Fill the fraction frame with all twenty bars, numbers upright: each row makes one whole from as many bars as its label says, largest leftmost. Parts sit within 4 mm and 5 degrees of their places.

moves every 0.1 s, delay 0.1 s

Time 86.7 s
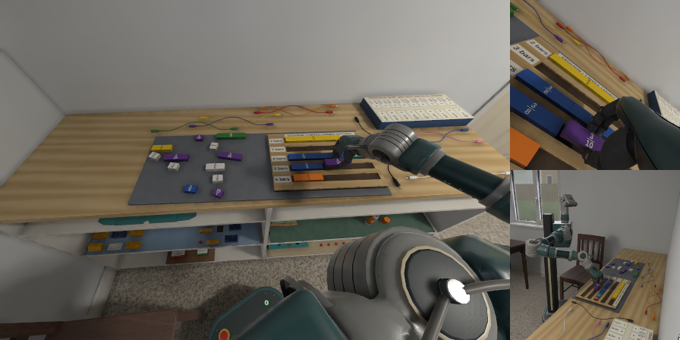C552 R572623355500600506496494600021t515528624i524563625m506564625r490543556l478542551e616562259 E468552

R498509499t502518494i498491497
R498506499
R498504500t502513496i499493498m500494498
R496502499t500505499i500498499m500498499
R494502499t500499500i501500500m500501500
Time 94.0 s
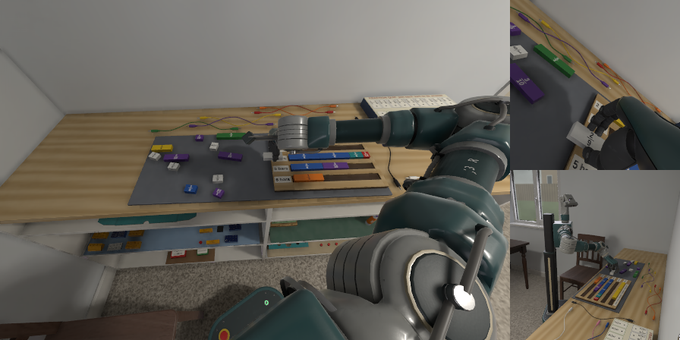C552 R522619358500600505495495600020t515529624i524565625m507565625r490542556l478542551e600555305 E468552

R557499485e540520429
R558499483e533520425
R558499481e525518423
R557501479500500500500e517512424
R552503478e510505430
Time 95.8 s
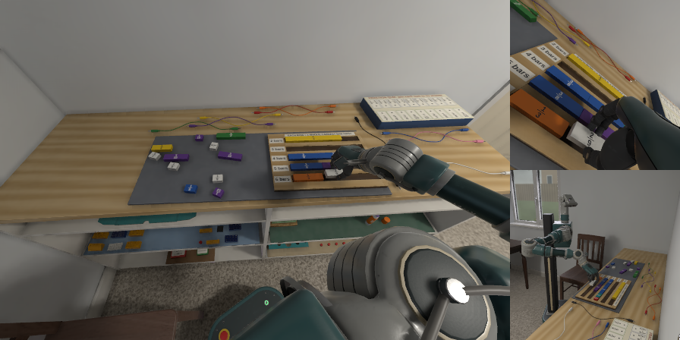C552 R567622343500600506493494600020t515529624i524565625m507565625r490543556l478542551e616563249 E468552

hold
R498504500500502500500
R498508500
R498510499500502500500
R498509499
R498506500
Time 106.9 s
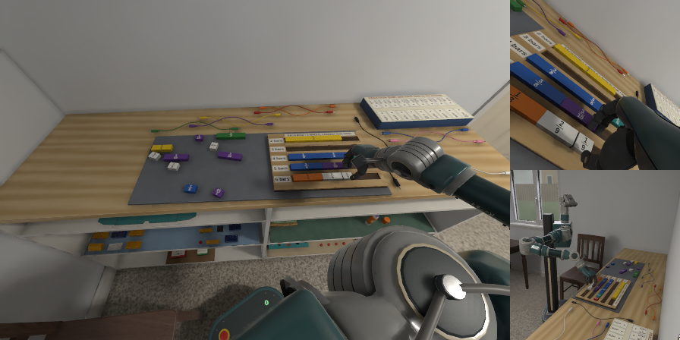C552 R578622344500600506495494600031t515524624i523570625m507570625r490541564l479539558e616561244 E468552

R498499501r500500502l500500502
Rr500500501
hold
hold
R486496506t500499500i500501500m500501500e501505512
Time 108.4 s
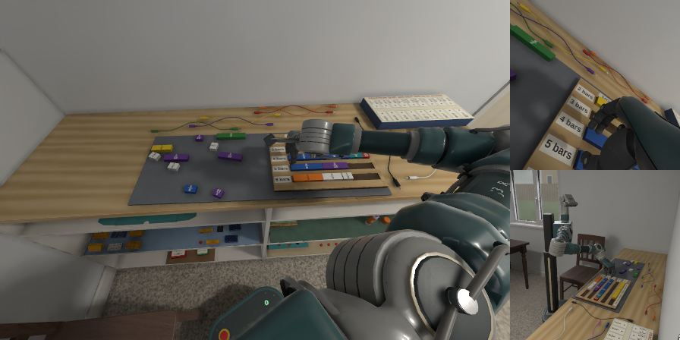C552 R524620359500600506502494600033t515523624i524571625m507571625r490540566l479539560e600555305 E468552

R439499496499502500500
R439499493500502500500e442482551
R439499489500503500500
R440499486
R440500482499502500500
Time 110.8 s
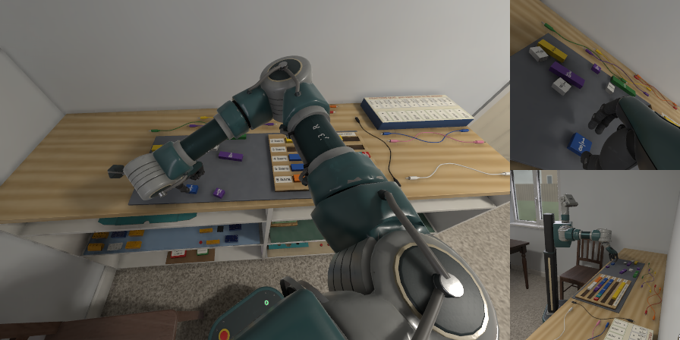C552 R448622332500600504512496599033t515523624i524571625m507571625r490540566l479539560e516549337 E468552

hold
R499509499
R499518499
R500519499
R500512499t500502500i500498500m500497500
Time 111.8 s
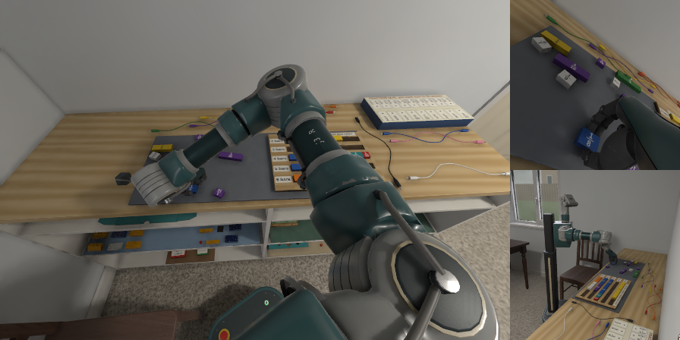C552 R448629333500600504512496599024t515527624i524566625m507565626r490540566l479539560e515553337 E468552

R500487499t501511498i499497499m499495498r500500498l500500498
R499481499t502519494i499493498m499492496r500500497l501500497
R499478499t502521493i499491497m499491496r500500497
R499483499t501521493i499489497m500488496r500500497l501501497
R500493498r500500497
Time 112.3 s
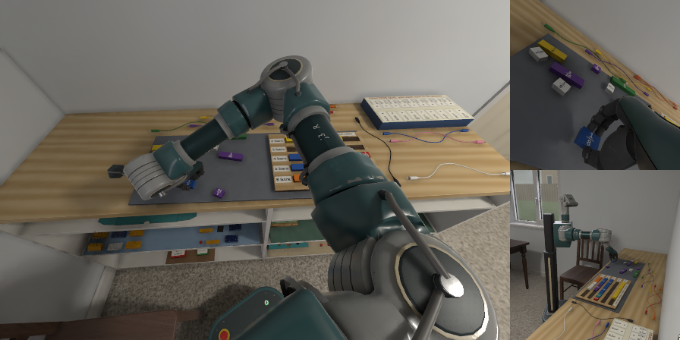C552 R448621333500600504512496599020t516529624i523565625m506565625r490540562l479539556e516549338 E468552

Rr500500497l500500498
Rr500500497l500500498
R502499500
R514496505r500501497l500501498
R529494512500499500500
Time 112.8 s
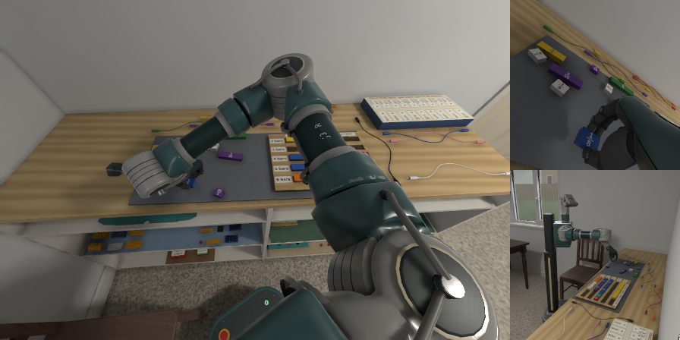C552 R450620333500600504512496599020t515529624i524565625m507564626r490540558l479540553e518548338 E468552

R547495518500498500500
R559498522500498500500r500501499l500501499
R564499523500498500500
R564499521
R564499519501498500500r499501499
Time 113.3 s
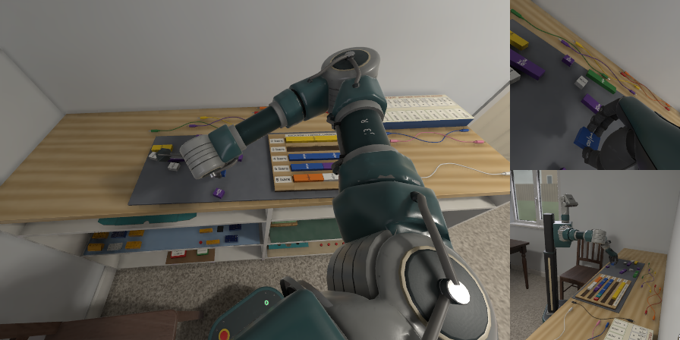C552 R478619344500600504509496600020t515529624i524565625m507564626r490542557l478541551e552546337 E468552

R564499517e578502472
R564500515500498499500
R564500514500498499500
R564500512500498500500
R565499511501498500500
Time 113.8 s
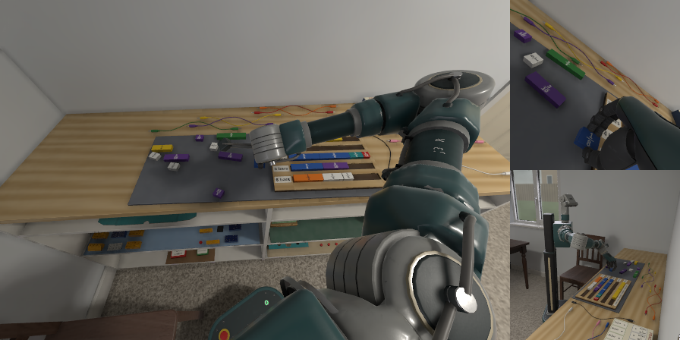C552 R511619353500600505505495600020t515529624i524565625m507564626r490542556l478542551e589550317 E468552

R565499509501498500500
R564499508501498500500
R564499506501498500500e539525427
R565500504500498500500e529524429
R565500502500498500500e520519434
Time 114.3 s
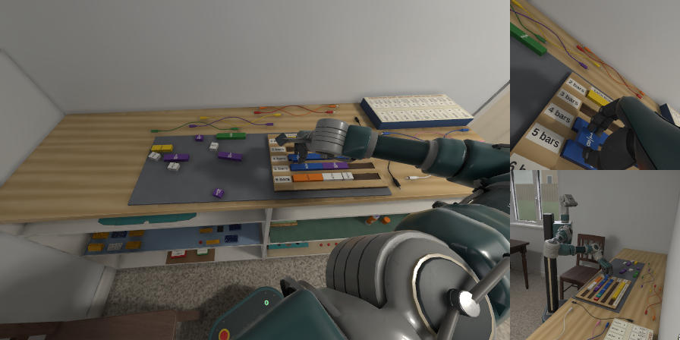C552 R544619357500600505501495600020t515529624i524565625m507564626r490542556l478542551e612562282 E468552

R565499501501498500500e514511439
R565499499501498500500e509506445
R564500498501498500500e505502453
R558502497500498500500e502500464
R550505496500498500500
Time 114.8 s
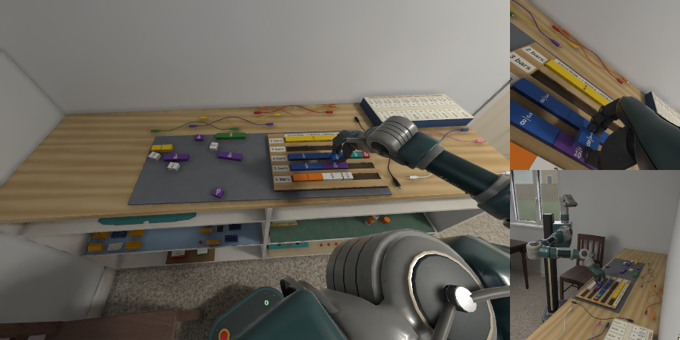C552 R576619357499600506498494600020t515529624i524565625m507564626r490542556l478542551e616565256 E468552

R537508496
R525509497501499499500
R511506498
hold
R499500500
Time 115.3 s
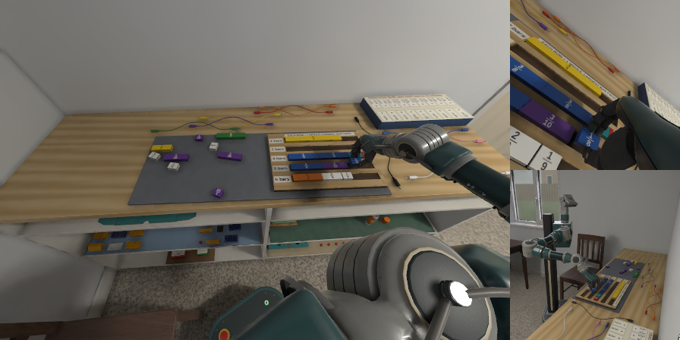C552 R588622355500600506496494600020t515529624i524565625m507564626r490542556l478542551e616564250 E468552

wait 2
R498504500
R498508500499499500500
R498509500e500503503
R498508500
R497506500
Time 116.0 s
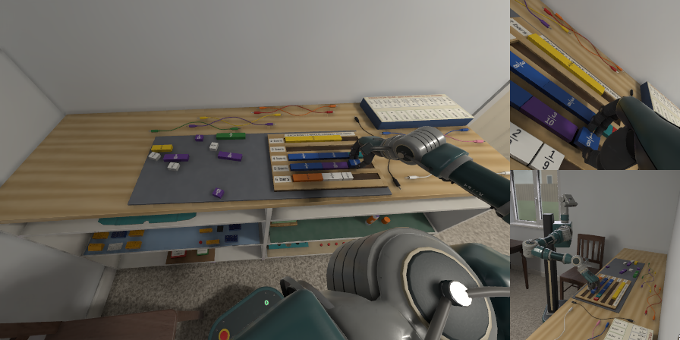C552 R588625355499600505495495600020t515529624i524565625m507564626r490542556l478542551e616565251 E468552

R497504499t501515495i499493498m499491496r500501500
R496503499t500506499i500498500m500497499r500501500
R496502499t501500500i500501500m500501500r500499500
R496502499t501499500i500502500m500501500r500499500
R497501500t501498500i500502500m500502500
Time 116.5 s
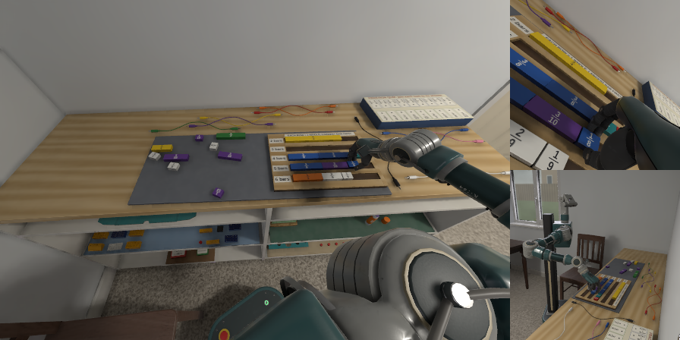C552 R587626356499600506495494600023t514528624i524566625m507566626r490542556l478542551e616565252 E468552

R498500500t501497500i500502500m500502500
R499498501t502496501i500503500m500503500
R499491501t502496501i500502500
R499484500t501497500
R499487499t500499500r500500503l500499501
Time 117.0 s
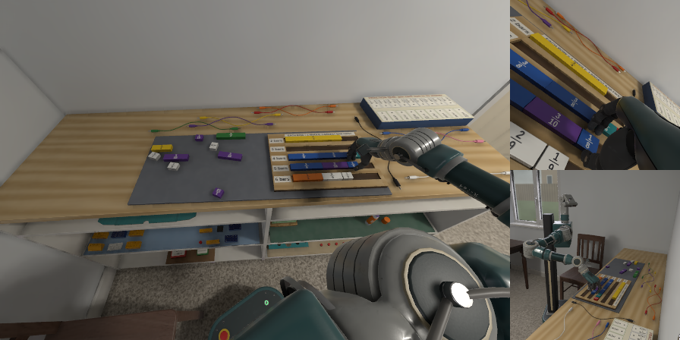C552 R587624356499600505495495600031t516524625i524570625m507570626r490542556l478542551e616564252 E468552

R499494499t499500500r500499504l501498505
Rm500500499r500499507l500499504
Rl500499503
R499500500r500500504l500500502
Rm499500500
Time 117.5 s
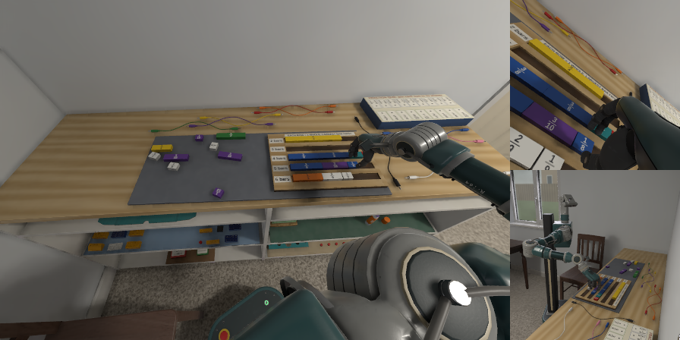C552 R587622356499600505495495600031t515523625i524570625m507570625r490541563l478540556e616563252 E468552

R499500500r500500502l501500502
Re499504502
Rl500500502
R499500500
R499500500l500500501
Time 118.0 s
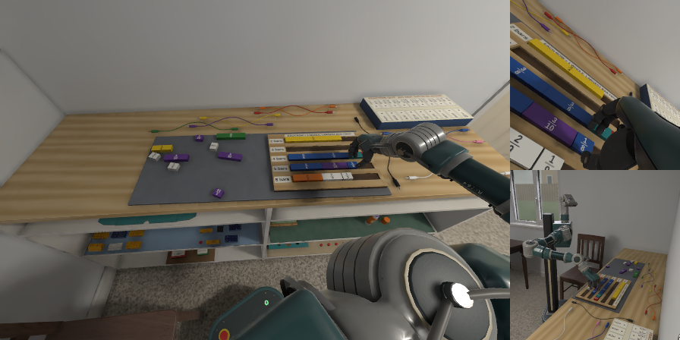C552 R587622356499600505495495600031t515523625i524570625m506570625r490541566l478540559e616564252 E468552

hold
R491497501i500501500m500501500
R477494503
R459493505i500501500e500502521
R442495507e498503535
R433498508e496500546
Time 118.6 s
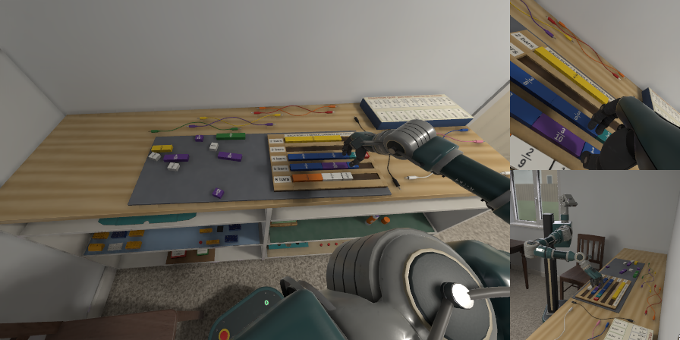C552 R576620358499600506495494600032t515523625i524571625m506571625r490541566l478539559e616565260 E468552

R430499509e492496555
R431500509e487492561
R431499509e481486566
R431500508
R431499508500500500500
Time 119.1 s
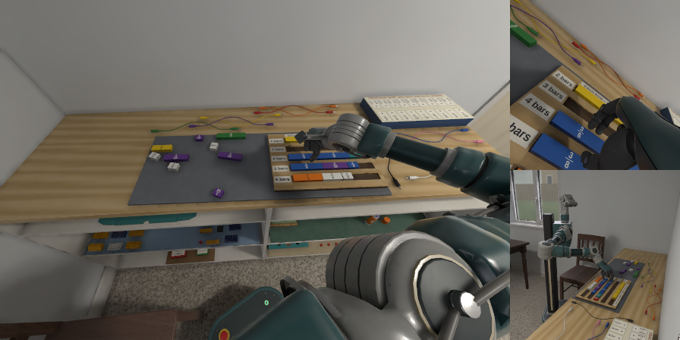C552 R541620362499600506495494600032t515523625i524571625m506571625r490541566l478539559e608559291 E468552

R431499508
R431500508
R431500508500500500500e441476559
R431499507e436479552
R431498508
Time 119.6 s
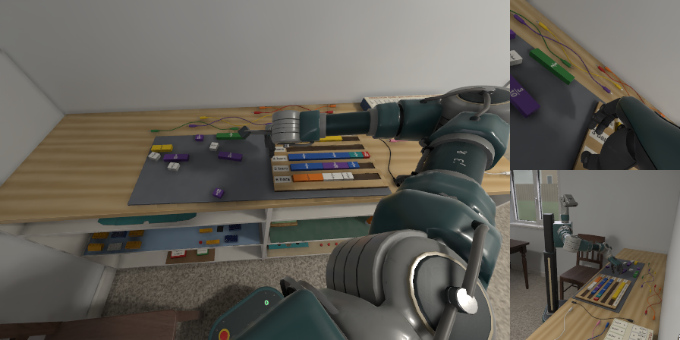C552 R506620367500600505495495600032t515523625i524571625m506571625r490541566l478539559e581547323 E468552

R431499507500500500500
R432499508
R432499508
R432499508
R431499507
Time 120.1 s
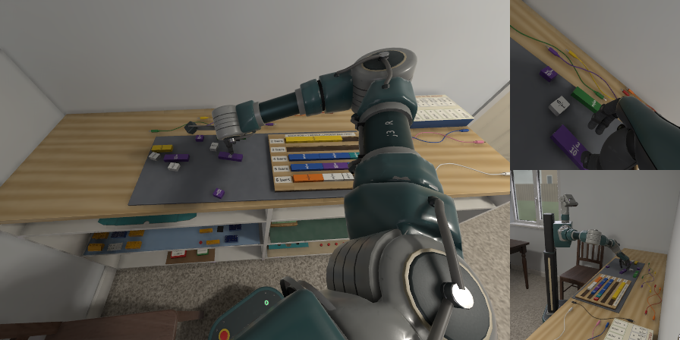C552 R471620372500600505495495600032t515523625i524571625m506571625r490541566l478539559e547545337 E468552

R431498507e432501505
R431499507
R431498508
R432499508
R436500508
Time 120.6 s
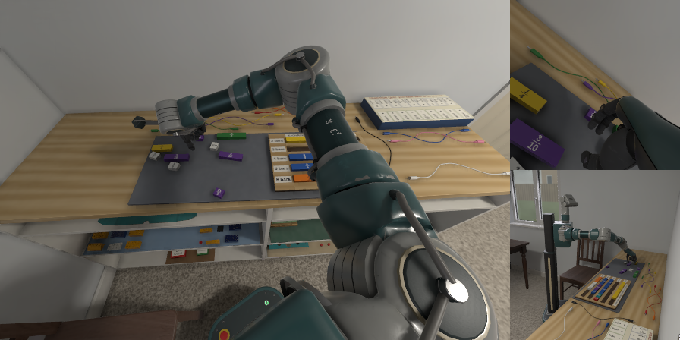C552 R436620376500600504495496600032t515523625i524571625m506571625r490541566l478539559e513548336 E468552

R442501507
R454504505
R468506503
R482505502
R493502501
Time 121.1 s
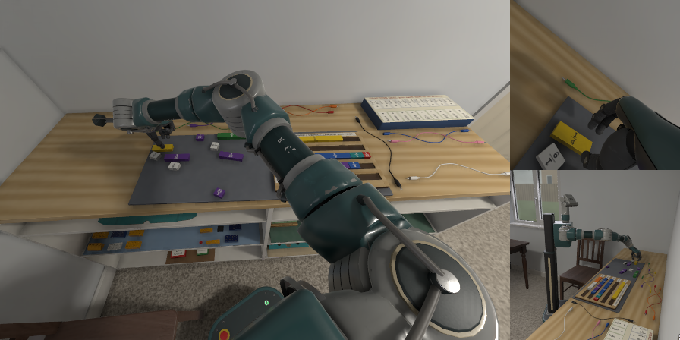C552 R412622379500600504495496600032t515523625i524571625m506571625r490541566l478539559e491554328 E468552

hold
hold
hold
hold
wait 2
R501499498
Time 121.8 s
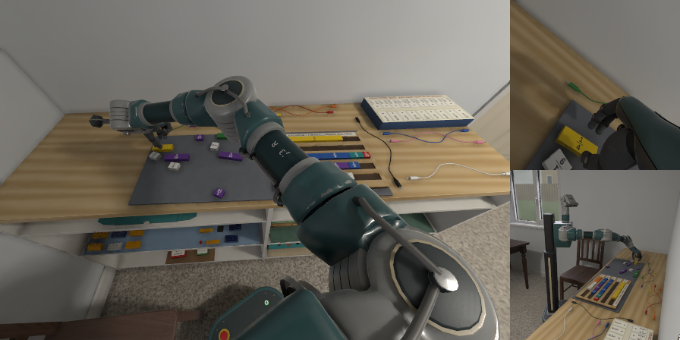C552 R411622380500600505495495600032t515523625i524571625m506571625r490541566l478539559e490554328 E468552

hold
hold
hold
R500509498
R500517498
R500519498
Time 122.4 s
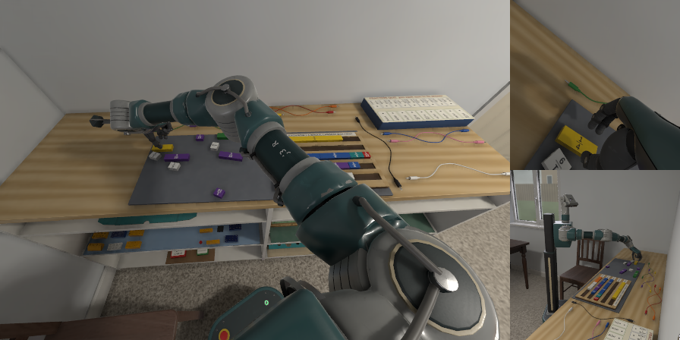C552 R411624380500600505495495600032t515523625i524571625m506571625r490541566l478539559e490556328 E468552

R499512499t500504500i500497500m500497500
Rt500506500i500495500m500495500
Rt500506500i500495500
Rt500505500i500495500m500495500
R501498499t500505498i500498499m500498499
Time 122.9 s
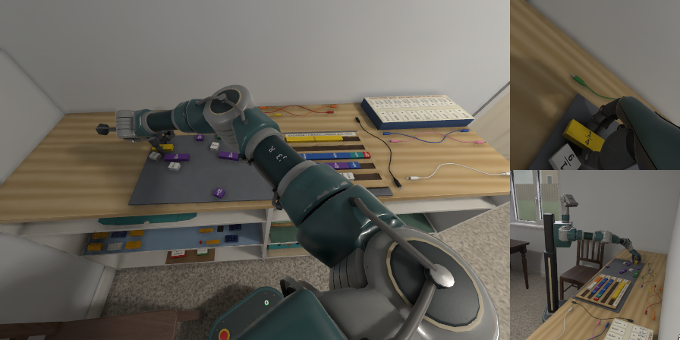C552 R411629380500600505495495600024t515528625i524566626m506567625r490541566l478539559e490558327 E468552

R501493499t501513496i499495498m500495498r500500498l501500498
R500487498t502521493i499491497m500492496r500500497
R500480498m500491496l501500497
R500477498t502520493i499489497m500490496r500500497
R500482499r500500497l501500498
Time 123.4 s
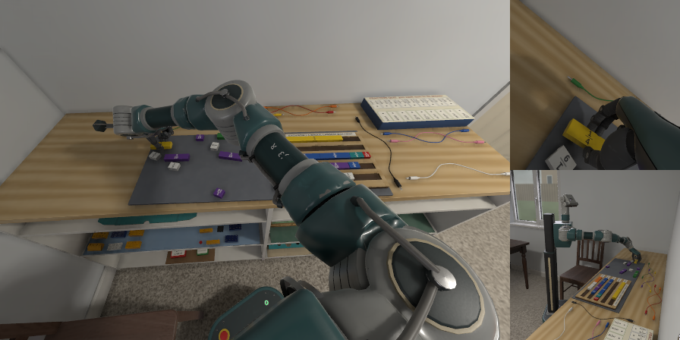C552 R411623380500600505495495600021t515530624i524565625m506566625r490540563l479540557e491554328 E468552

Ri498490497l500500498
Rr500500497l500500498
hold
R502499499r500501497l500501498
R515496500
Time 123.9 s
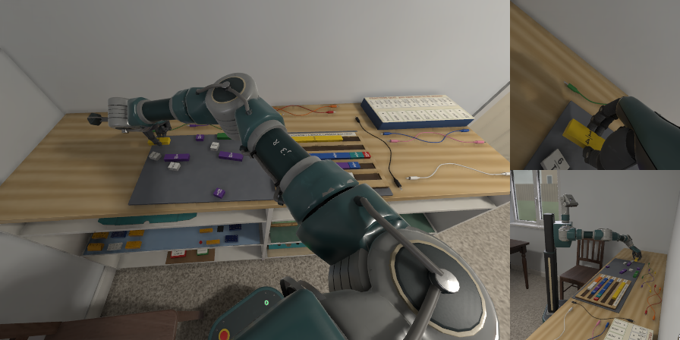C552 R411620380500600505495495600020t515530624i524565625m507566625r490540559l479540554e491553328 E468552

R531494501
R550494503r500501498l500501498
R562497503
R568499503
R568500502t502520494r499502499
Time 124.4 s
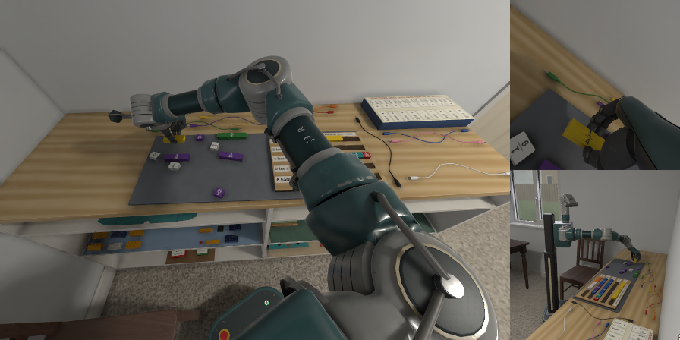C552 R433619381499600505495495600020t515530624i524565625m507566625r490542556l478541551e516547337 E468552

R567500502
R567499503
R567500503
R567499503
R567499503
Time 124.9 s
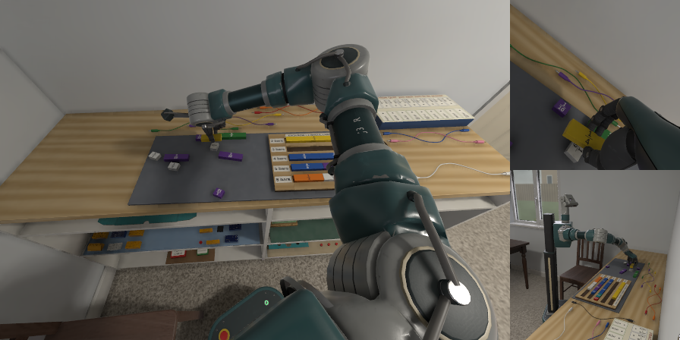C552 R467619383499600506495494600020t515530624i524565625m507566625r490543556l478542551e549545337 E468552

R567499503500501500500
R567499503e557501478
R567500503
R566499503
R567500503
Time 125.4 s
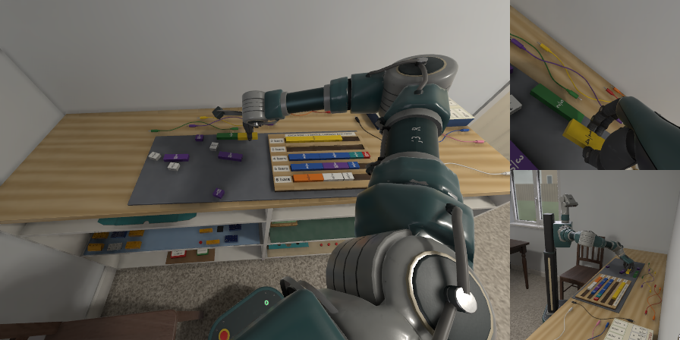C552 R501619385499600506496494600020t515530624i524565625m507566625r490543556l478542551e579547325 E468552

R567499503
R567499503
R566499503
R567499503
R567499503
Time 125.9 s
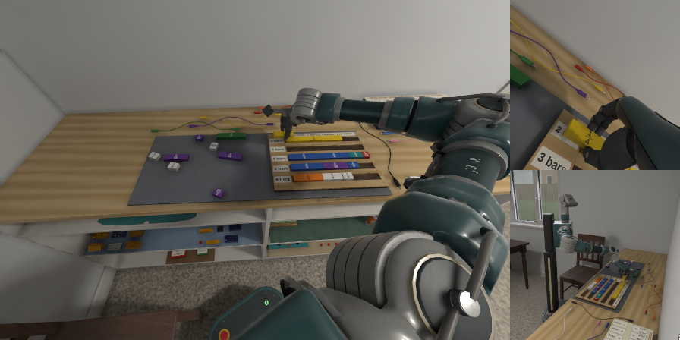C552 R535619387499600505496495600020t515530624i524565625m507566625r490543556l478542551e600554305 E468552

R567499503
R566499503e518515466
R566499504
R566499504
R566500503501501500500
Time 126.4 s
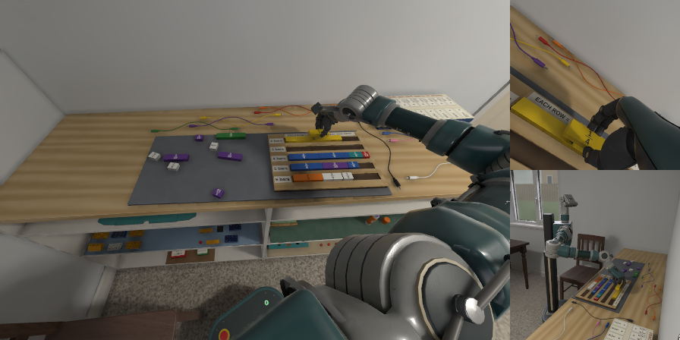C552 R569619389499600505496495600020t515530624i524565625m507566625r490543556l478542551e609561288 E468552

R561502502
R552504502e503505491
R538506501e501505496
R525507501
R512505500
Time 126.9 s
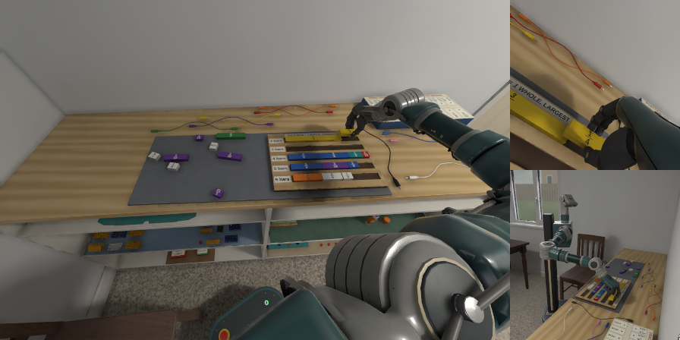C552 R596621391499600506497494600020t515530624i524565625m507566625r490543556l478542551e611563283 E468552

hold
hold
hold
hold
hold
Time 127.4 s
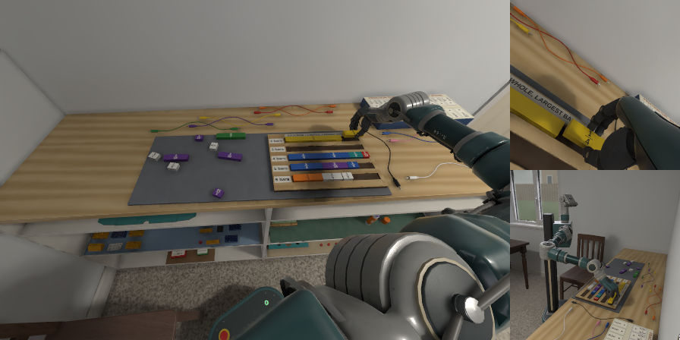C552 R598622391499600506497494600020t515530624i524565625m507566625r490543556l478542551e611563283 E468552

R498499498
hold
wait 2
R499504498
R498508498500499500500
R496507498
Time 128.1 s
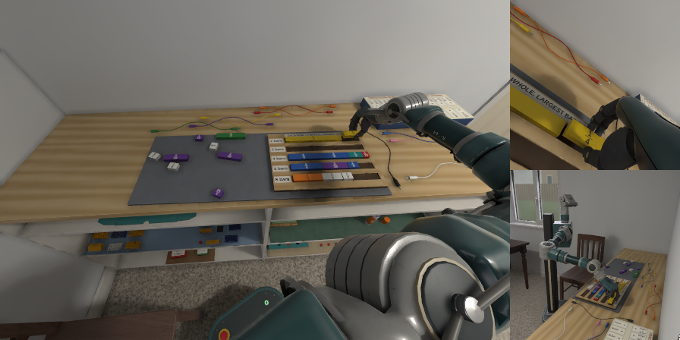C552 R597624390499600506496494600020t515530624i524565625m507566625r490543556l478542551e611562283 E468552

R494504498
R495502499
R499503499
R500504499
R500504498t502515495i499493498m499492497
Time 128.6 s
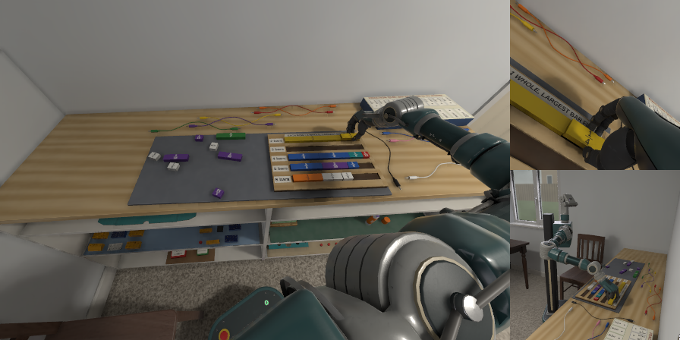C552 R596626390499600506496494600020t515530624i524565625m507566625r490543556l478542551e611562283 E468552

R499502499t501505499i500497500m500497500
R499502499t500499500i500501500m500501500
Rt500499500i500501500m500501500
Rt500498500i500502499m500502499
R500500500t500497500i500502499m500502499
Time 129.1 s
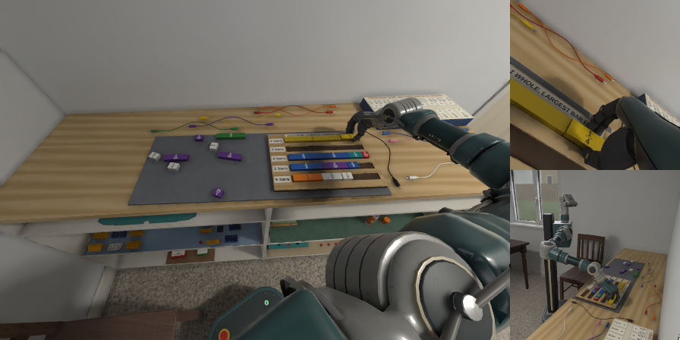C552 R596627391499600506496494600024t515529624i524568625m507568625r490543556l478542551e611562284 E468552

R500498501t500496500i500502500m500502500
R499491501t500496500
R499484499i500500501
R499486498t500500501i500499500
Rt500499500r500499502l500499501
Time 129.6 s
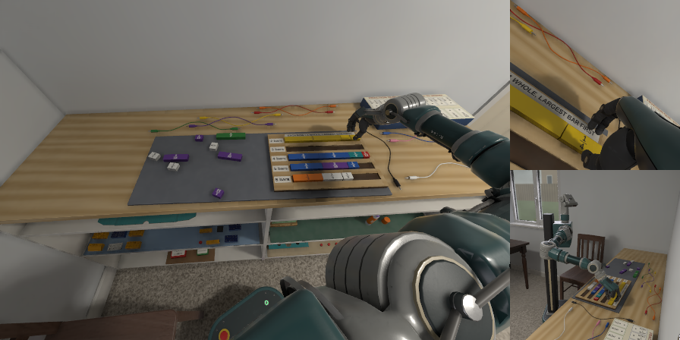C552 R597622391499600506496494600030t515524624i524569625m507570625r490543556l478542551e611562283 E468552

Ri500501500r500498506l501498505
Ri500501500r500498504l500499504
R496498499t500499500i500502500m500501500r500499507l500500504
R484494500r500499505l501499504e498503505
R468491500r500499505l501499504
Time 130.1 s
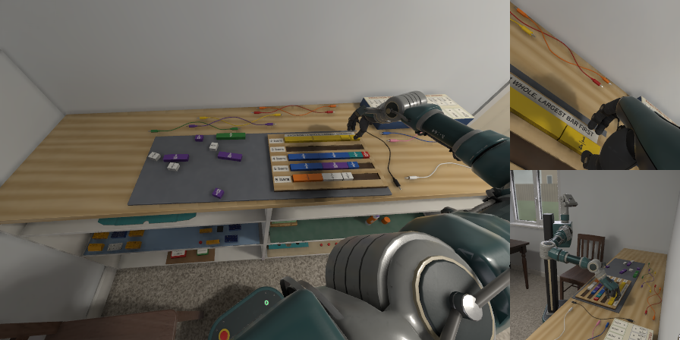C552 R594622391499600506496494600032t515523624i524571625m507570625r490541564l478540557e611562284 E468552

R449492501r500500502
R437496501r500500501
R431498502
R430499502
R430500502
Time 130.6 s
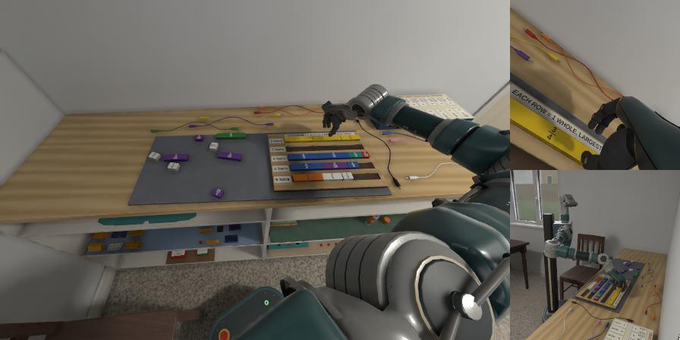C552 R564620393499600506496494600032t515523624i524571625m507571625r490540566l479539559e607558294 E468552

R431500502499501499500
R431500501
R431499502e466485540
R431499501e461484541
R431498502
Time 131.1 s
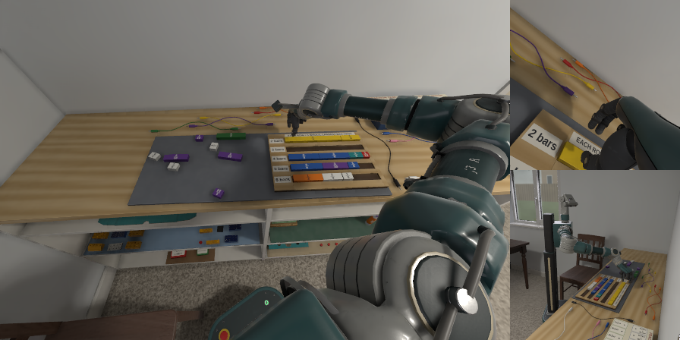C552 R529620394500600505497495600032t515523624i524571625m507571625r490540566l479539559e591550315 E468552

R431499502
R431499502
R431499502500500500500
R432499501
R437500501e446497522
